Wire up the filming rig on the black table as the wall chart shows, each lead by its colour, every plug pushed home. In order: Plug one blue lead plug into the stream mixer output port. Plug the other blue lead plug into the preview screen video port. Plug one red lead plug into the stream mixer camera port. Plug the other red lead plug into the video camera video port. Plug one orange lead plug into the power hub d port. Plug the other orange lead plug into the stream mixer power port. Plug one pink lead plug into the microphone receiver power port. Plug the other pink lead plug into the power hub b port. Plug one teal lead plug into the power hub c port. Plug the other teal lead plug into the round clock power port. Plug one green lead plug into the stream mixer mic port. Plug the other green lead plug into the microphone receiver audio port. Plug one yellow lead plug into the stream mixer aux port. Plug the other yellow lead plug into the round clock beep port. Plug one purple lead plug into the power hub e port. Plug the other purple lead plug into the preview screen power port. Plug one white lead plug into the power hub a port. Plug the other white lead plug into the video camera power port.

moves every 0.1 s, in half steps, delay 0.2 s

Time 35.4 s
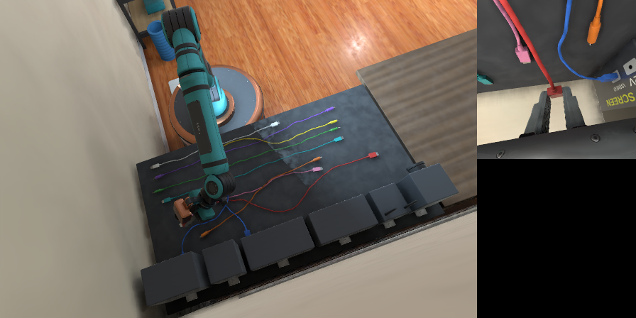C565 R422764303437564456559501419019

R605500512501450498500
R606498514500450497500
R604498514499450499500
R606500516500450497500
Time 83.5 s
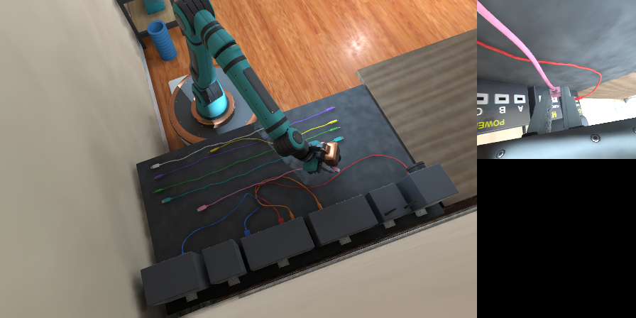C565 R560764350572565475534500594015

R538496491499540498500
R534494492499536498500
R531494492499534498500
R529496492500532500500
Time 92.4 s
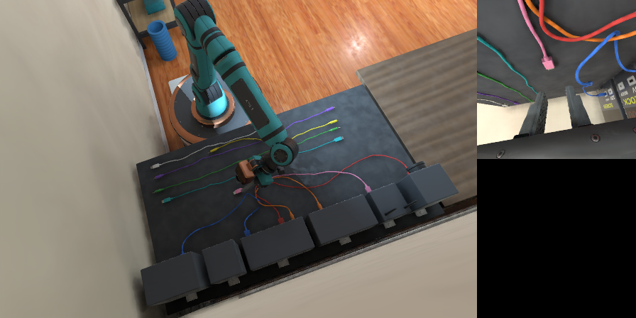C565 R468769336430564469540500408028

R492542503
R497526501
R497512501
hold
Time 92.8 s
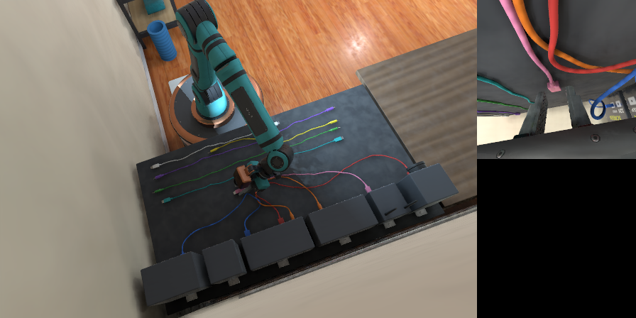C565 R466778336430564469540500408028

hold
R499498502
hold
hold
R499498502500500500472
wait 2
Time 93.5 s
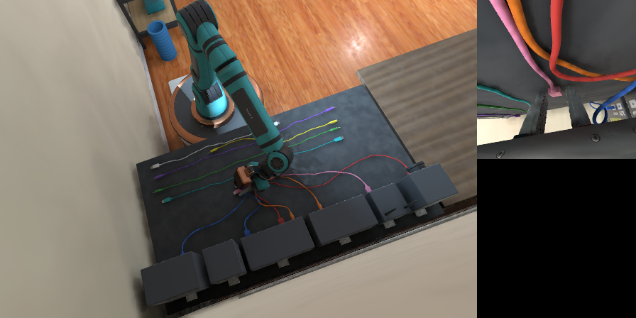C565 R466779336430564469540500408018

hold
R497490501
R497476501
R506452501498498499500
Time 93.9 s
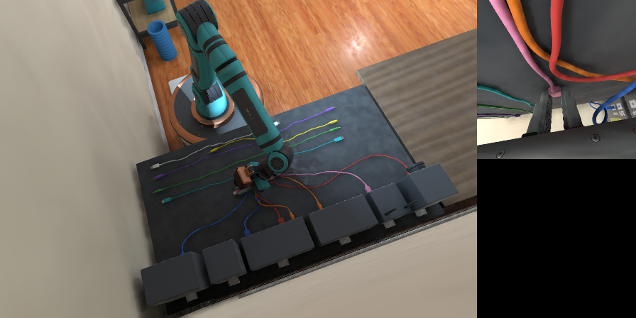C565 R466779336429564470540501408015

R520428500498492499500
R543422497500480500500
R567430493500466500500
R589454490500456500500
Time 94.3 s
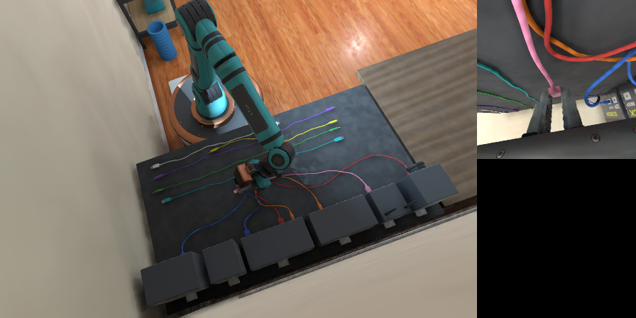C565 R469770336431564467544500410015

R600474489500452500500
R604490493498450499500
R604496495498450499500
R605498498500450497500
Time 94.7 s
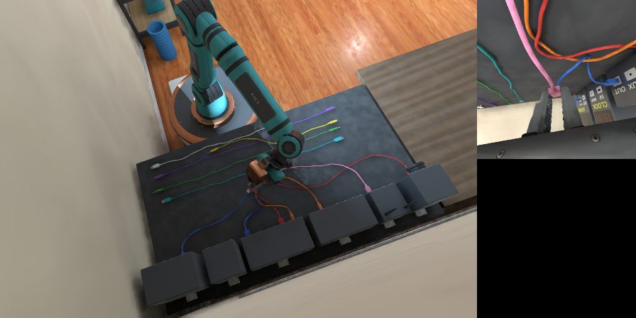C565 R487764334443564448568501426015

R605496497500450497500
R605498498500450497500
R604498498499448498500
R605498500499448498500
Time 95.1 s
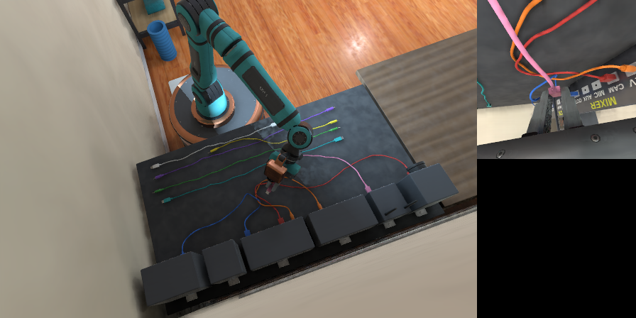C565 R502764333457564436584501445015

R606498501499448498500
R606498501501450497500
R606498503499450498500
R607498501499450498500
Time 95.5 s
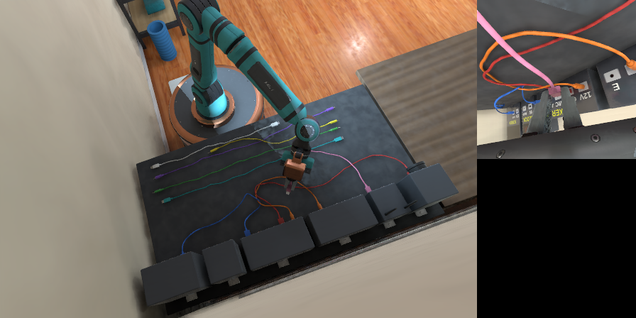C565 R520764333477564427596501471015

R607498502500448498500
R607500498500448498500
R610506493500448498500
R610514483500452498500
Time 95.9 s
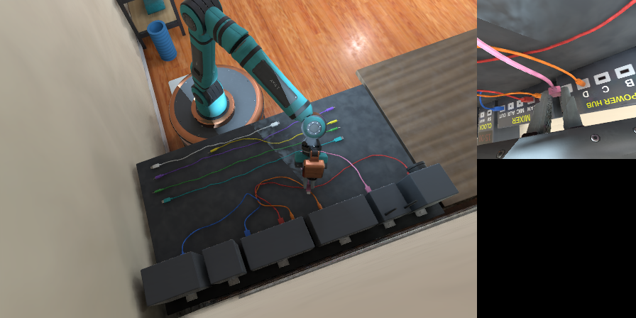C565 R537764333499564423600501499015

R606520475500456498500
R589522472500462498500
R564518474500472498500
R540512481500482498500
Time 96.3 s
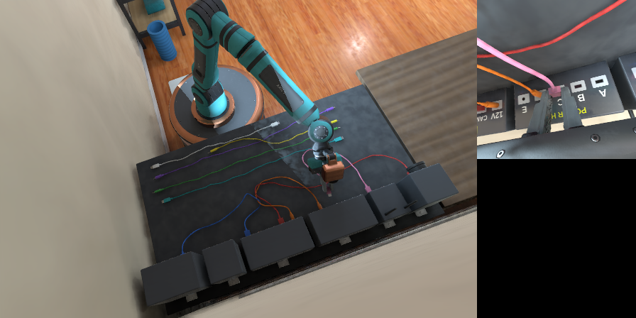C565 R555767329518564426597501525015

hold
hold
hold
hold
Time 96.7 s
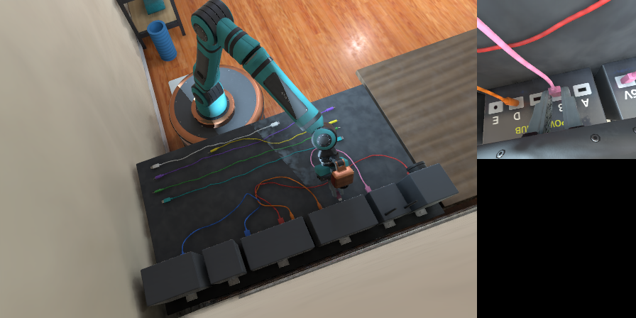C565 R560769326525565428595500532015

R500498500
R502500494
R503500491
R502500488
R501498490
R501498490
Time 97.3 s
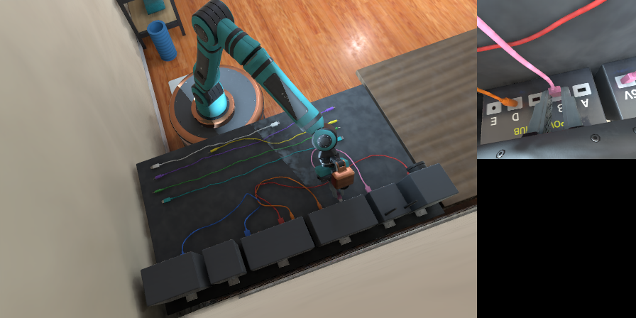C565 R561770325525565428595500532015

R502498488
R502498488
R504496489
R504496489
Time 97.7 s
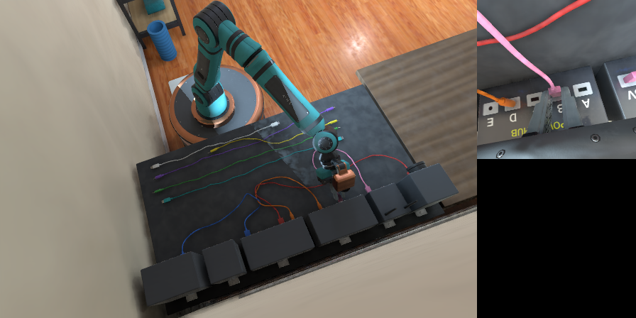C565 R561770323525565428595500532015

R505496485
R504496482
R504496482
R503496486
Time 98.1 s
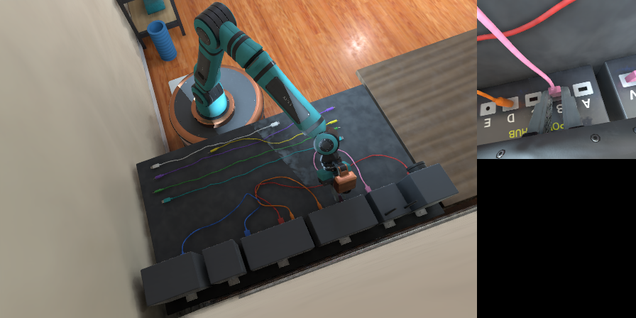C565 R562770322524565428595500532015

R497496501498500499500
hold
hold
hold
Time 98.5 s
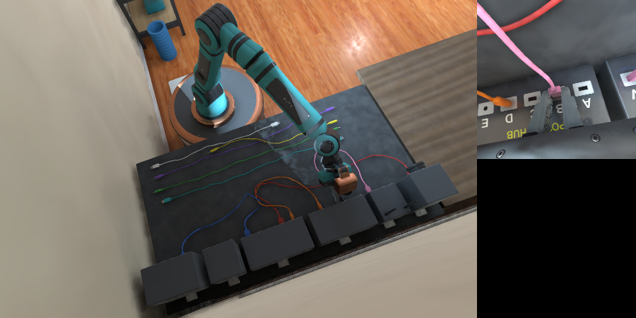C565 R562770321524565428595500532015

hold
hold
R497496501
hold
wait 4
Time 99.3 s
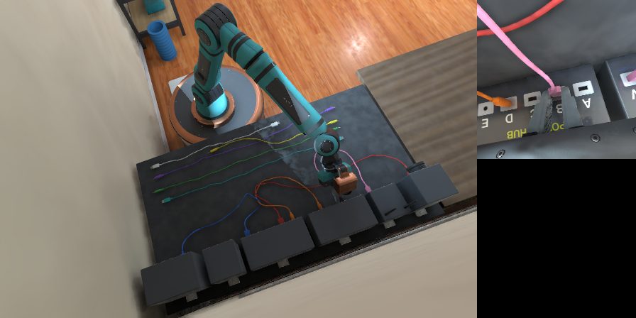C565 R562770321525565428595500532015

hold
hold
R499496502500500500513
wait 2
R495484509498500499500
R492466518
R490448530498496499500
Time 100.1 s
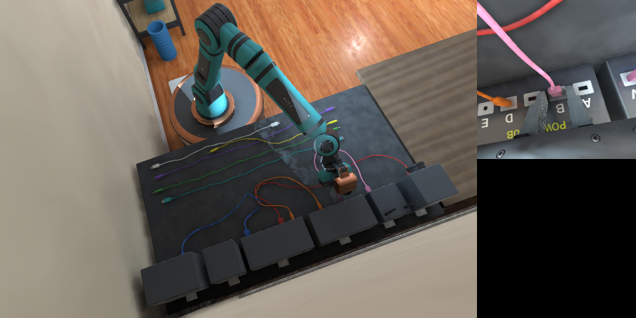C565 R562770321525565428595500532028

R491440537500490500500
R494448549500480500500
R496458564500468500500
R496472580500458500500
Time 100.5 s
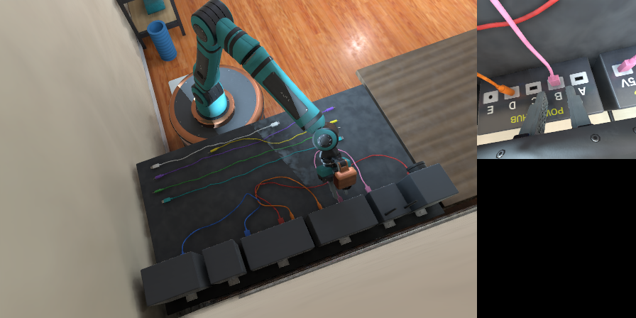C565 R561763326527565428594500535028

R496484591500454500500
R495492590500454500500
R496498587500456500500
R495498583501458498500
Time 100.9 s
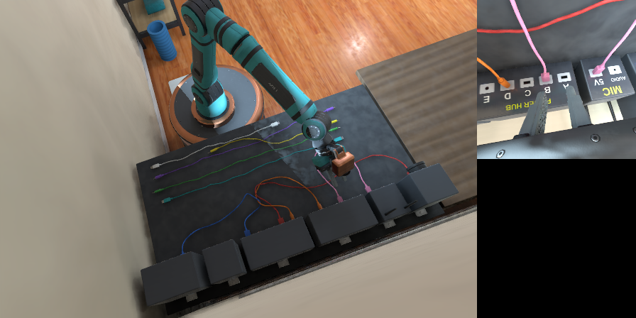C565 R561759339542565436583500555028

R494498583501458498500
R494496584501458499500
R495496589500456500500
R493496593500454500500
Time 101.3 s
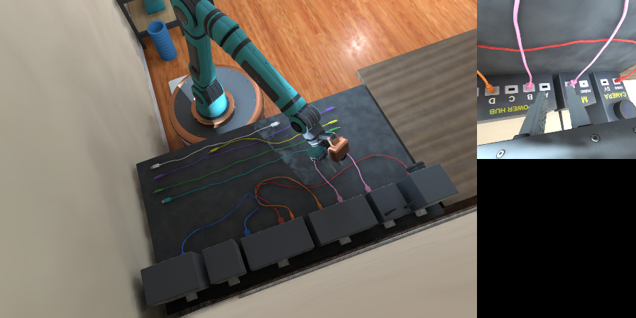C565 R560759354557565450566500575028

R496496596502452499500
R493498598502452499500
R494498598502452499500
R492500597502452499500
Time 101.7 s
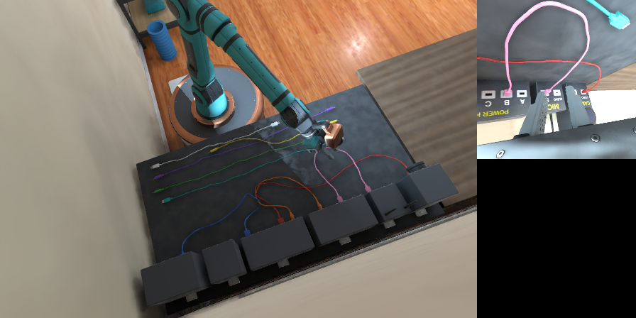C565 R559759367567565464547501588028

R492498592502454499500
R490498583502458499500
R492500564500468500500
R493500546500476500500
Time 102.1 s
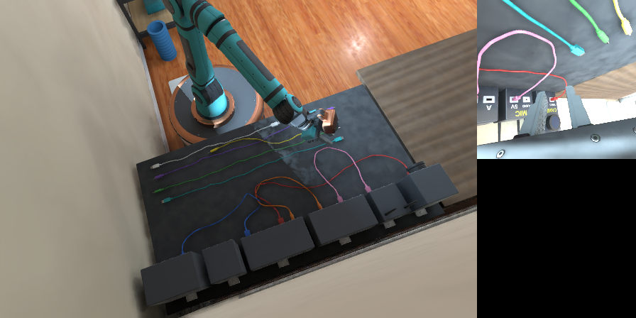C565 R558759382574565483523500597028

R496498527
hold
hold
hold
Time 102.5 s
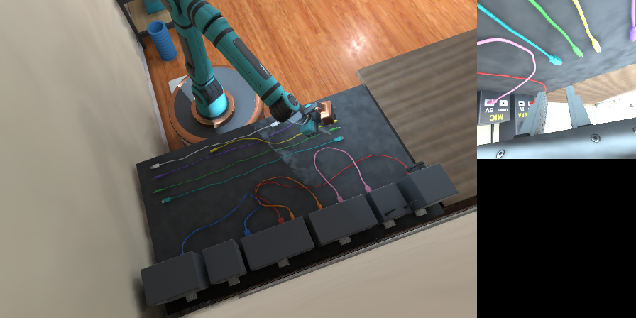C565 R557759389576565492510501600028

R510508499502494500500
R524518498502486498500
R542534494500476500500
R552546495500468500500
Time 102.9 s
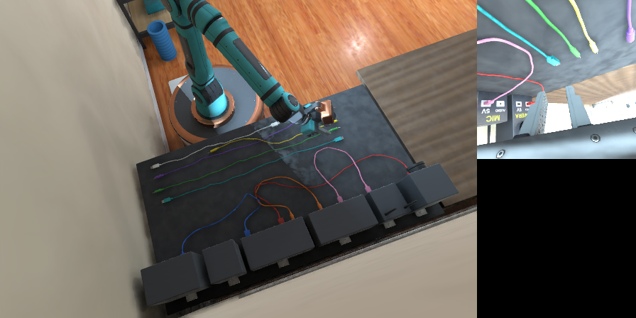C565 R558760389576565495507500600028

R552550496500462500500
R544554497500460498500
R532552500500460498500
R520550503500464498500
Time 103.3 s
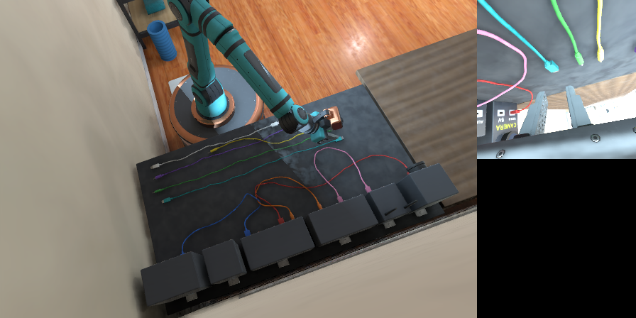C565 R567768388576565510487500599028

R511544504500472500500
R505536503500482500500
R501526502
R499516502
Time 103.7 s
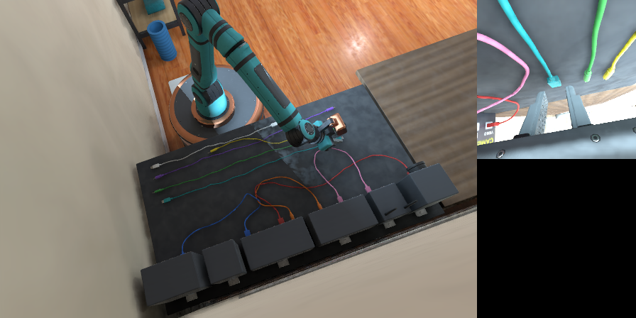C565 R570777388573565523470500595028

hold
hold
hold
hold
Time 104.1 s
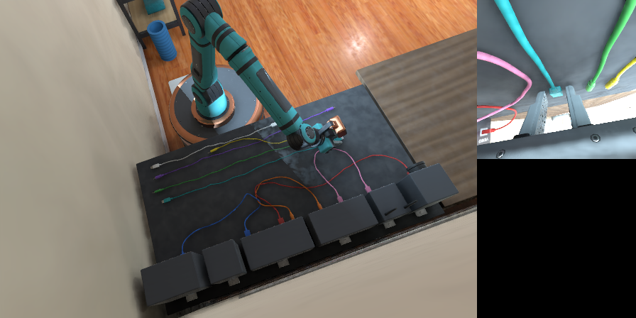C565 R570779388573564524469500595028

R497498503500500500472
hold
hold
R499496502
R499488502
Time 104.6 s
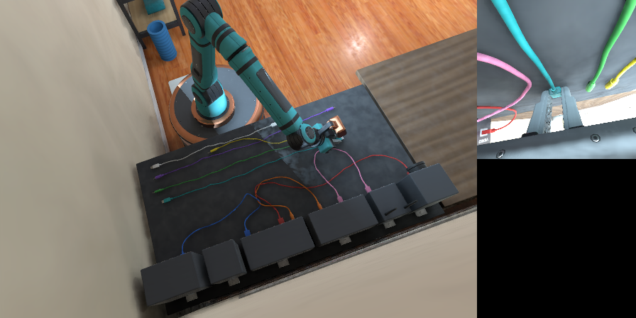C565 R570779389573564524469500595015

R499474502
R497452497500504500500
R496430488500510500500
R492424472500520500500
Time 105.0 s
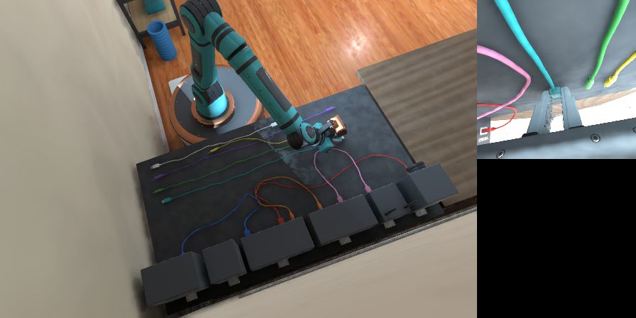C565 R570776389573565524469500595015

R489432455500532500500
R485454444501540498500
R482474436499546498500
R481488436498548500500
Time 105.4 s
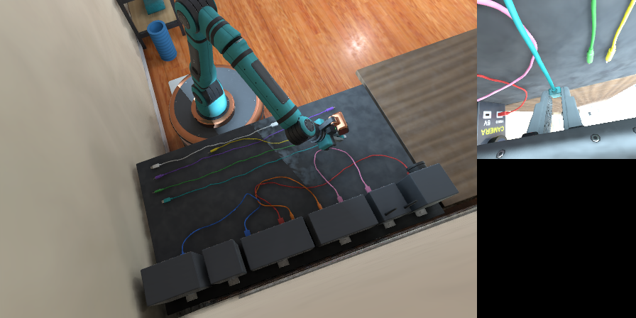C565 R569766382575565513483499599015

R479494435498548500500
R478498437498548500500
R478498439498548500500
R478496440498550500500
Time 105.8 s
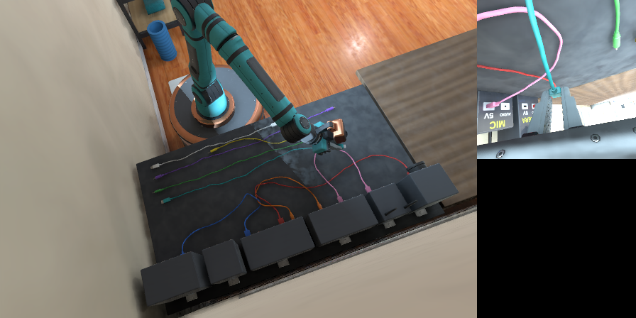C565 R566764371576564493510499599015

R476496441498550500500
R475498440498548500500
R472498440498548501500
R475498441498548501500
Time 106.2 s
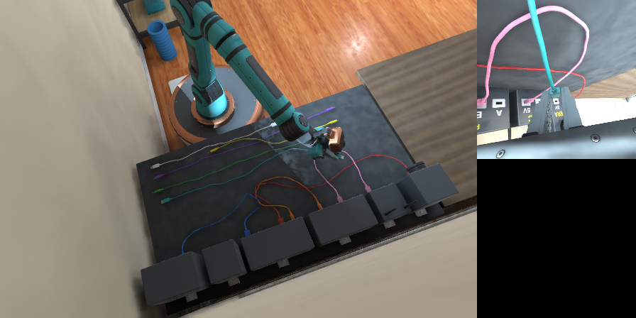C565 R562764361571564472537499593015

R473496442498548501500
R474496446498546501500
R476496449500542500500
R478496454499538498500
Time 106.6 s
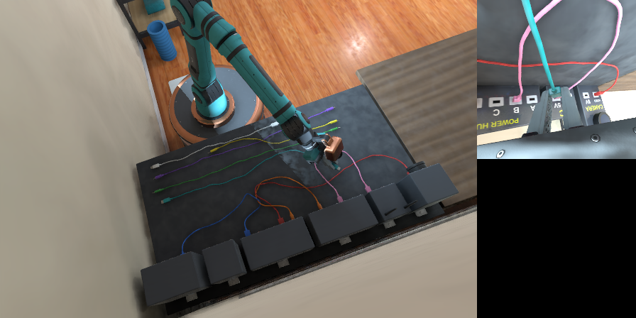C565 R557764350559565452563500578015

R481496456499536498500
R478498457499536501500
R479498452499538501500
R479502442499542502500
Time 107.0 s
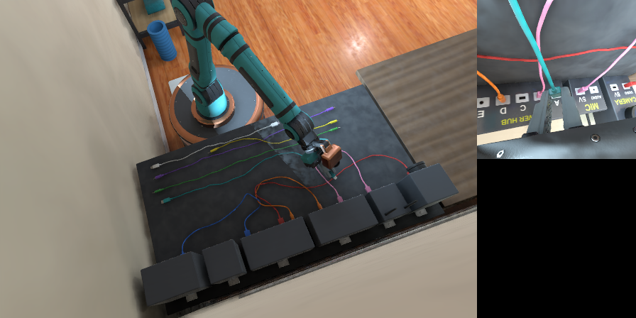C565 R555764344550565442576499565015

R478506430498544499500
R483514423498544499500
R486520422498538499500
R491518435497530501500
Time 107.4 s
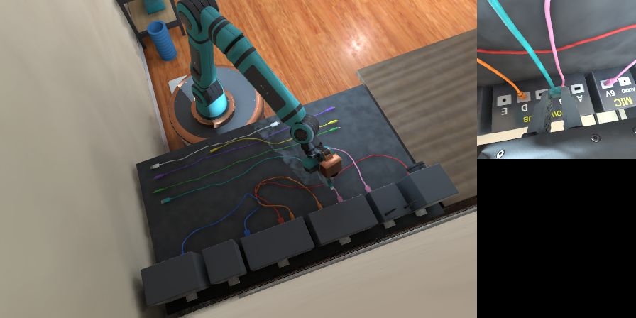C565 R552766333535565432589500546015

R494514454497520501500
R497506475
R497500490500506500500
hold
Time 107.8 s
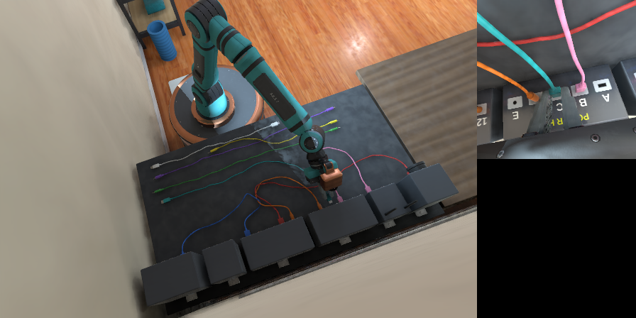C565 R551769324525564428594500533015

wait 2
R499498502
R501500498
R504504495
R505504491
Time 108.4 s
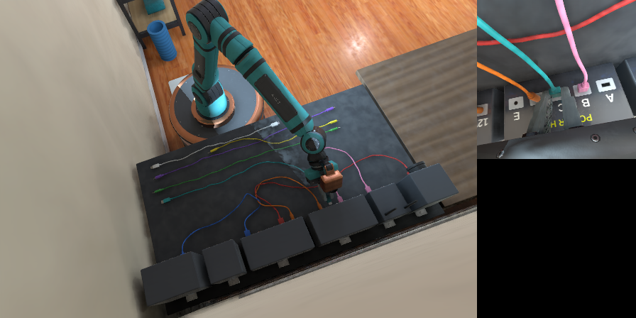C565 R551769323524565428595500532015

R503502491
R503498491
R501496490
R504496489
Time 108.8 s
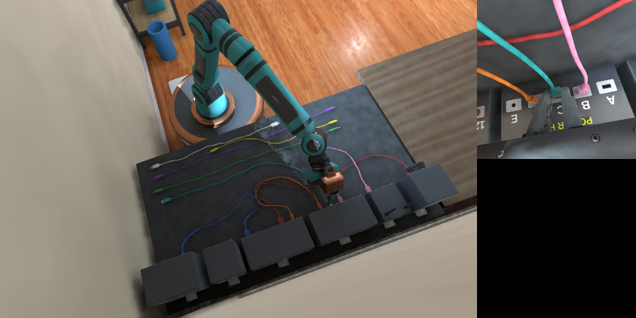C565 R552770321524565428595500532015

R502496488
R504498489
R504498487
R505498485
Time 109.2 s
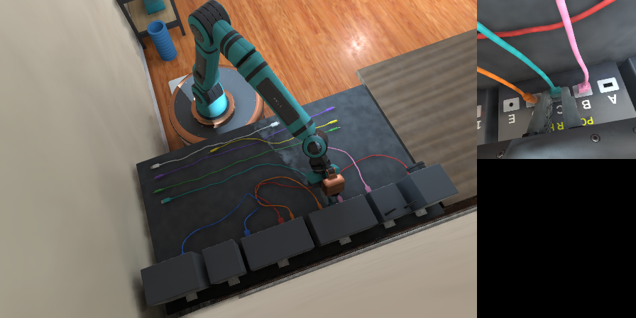C565 R552770320524565428595500532015

R506498483
R506498483
hold
R499496502
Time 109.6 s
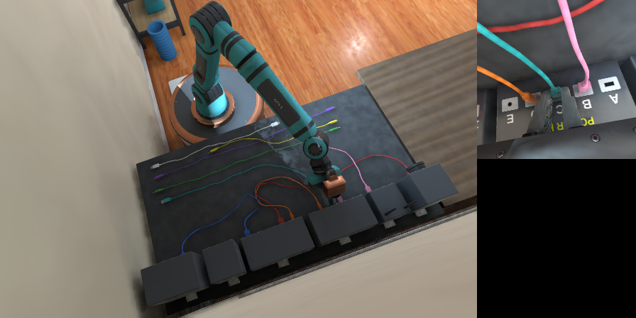C565 R553770318524565428595500532015

hold
hold
hold
hold
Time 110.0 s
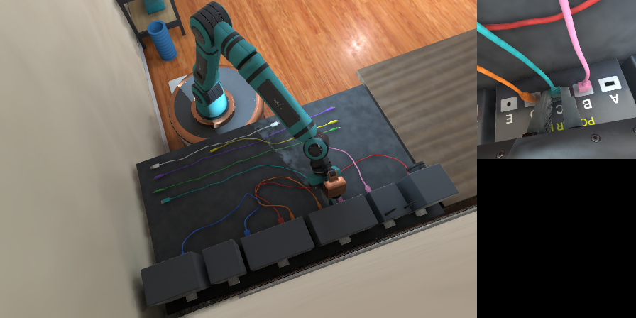C565 R553770318524565428595500532015

hold
R498498499500500500513
hold
hold
hold
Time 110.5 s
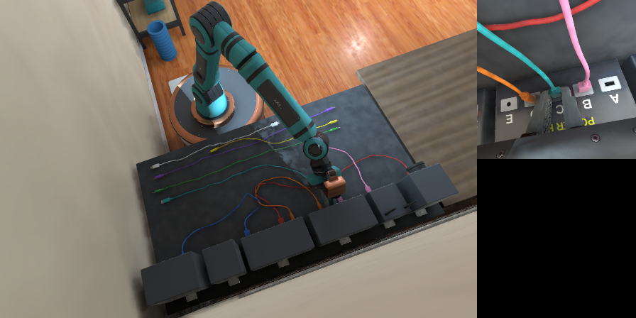C565 R553770318524565428595500532028

R497488508
R494470517
R483452524498502499500
R465440522498508499500
R436442514498516499500
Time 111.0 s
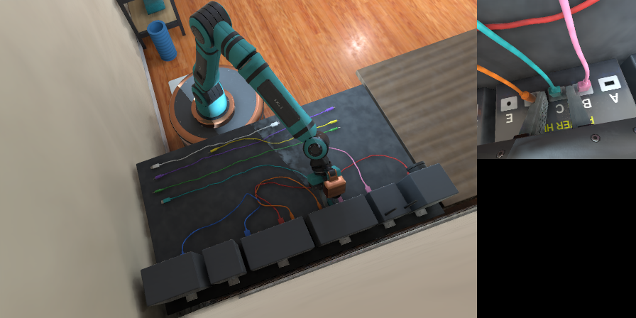C565 R552767320524565428595500532028

R401454508500528500500
R369466507500538500500
R349480509500544500500
R341490509500548500500
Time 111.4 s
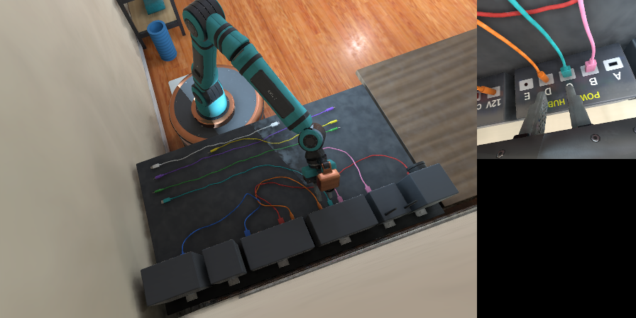C565 R541760322517564425598500522028

R341496511500548500500
R339498509500548502500
R340498512500548502500
R339498513500548502500
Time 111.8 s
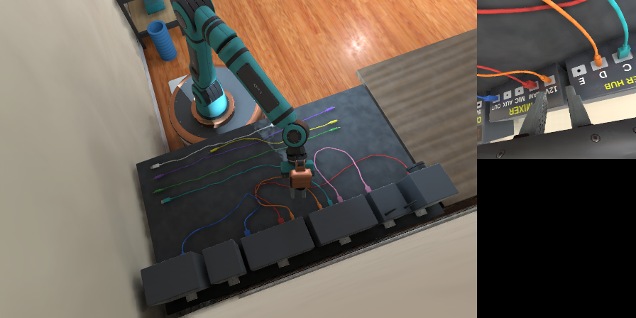C565 R516759323498564424600499496028

R340498514500548502500
R340496514500548502500
R340496515501550502500
R340496515500550500500
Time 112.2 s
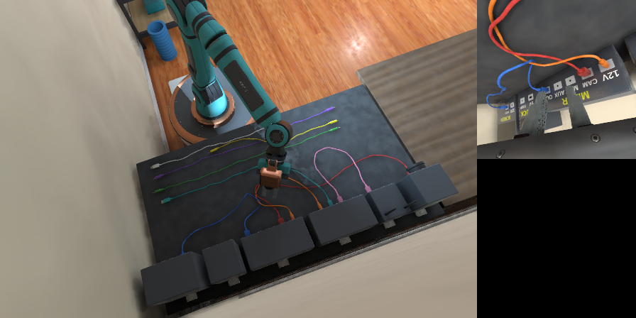C565 R490759325477564427595500470028

R341498515501550502500
R342498516501548502500
R342498516499548503500
R342498518498548501500
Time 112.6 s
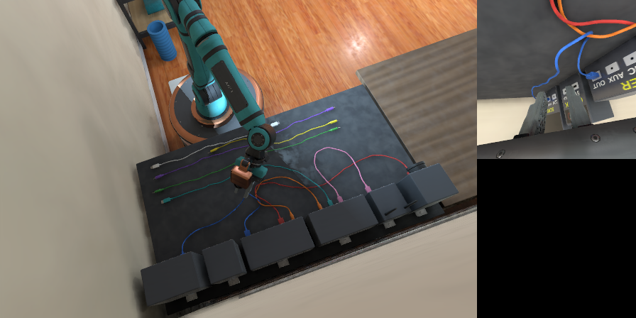C565 R461758327456565438582500443028

R342498517498548501500
R344498519501548501500
R343498520501548501500
R350500518502548501500
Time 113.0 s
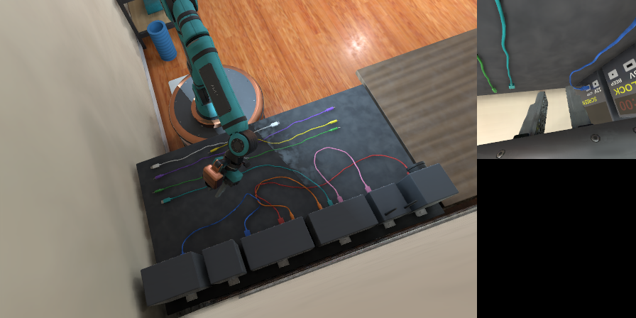C565 R438758329443564449566499425028

R359500517499544502500
R382502516501538503500
R412500512501528503500
R443500508502518501500
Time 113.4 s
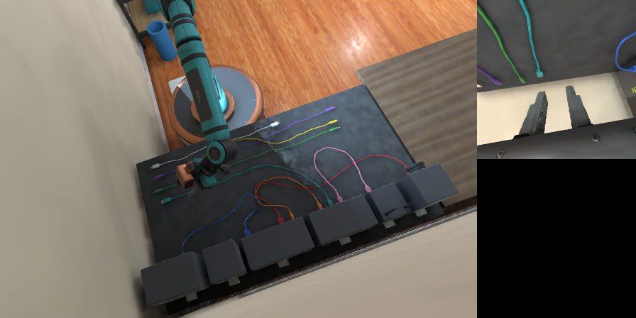C565 R412759332431565467543500410028

hold
hold
hold
hold
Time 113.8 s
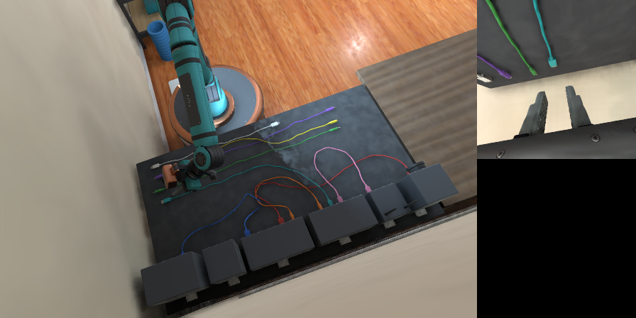C565 R405759333429565473536500407028

hold
hold
R499498502
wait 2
R481514495
R460532487498502499500
R439560479500504500500
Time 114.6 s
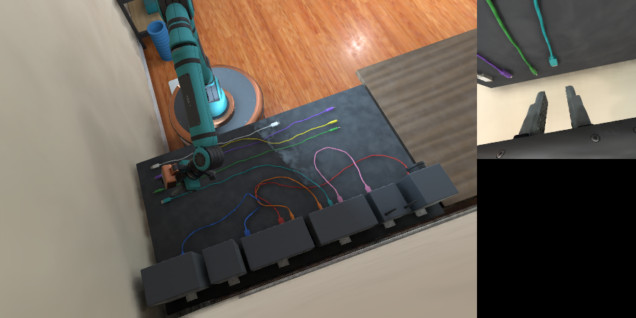C565 R404759333428564473535500406028

R434578477500504500500
R445584482500504500500
R464574489
R482554496
